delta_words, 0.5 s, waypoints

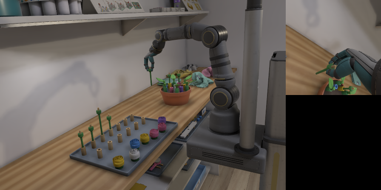R 19 267 1346, 0 100 0, -64 0 76, 15, tips 13 25 104, 20 53 105, 5 54 105. Base. Camera 524, -2 30 95, 100 8 0

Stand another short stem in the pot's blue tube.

R right 75 up 14 away 105 cw 8 close 15t502512496i499492497m500496498 B500500500
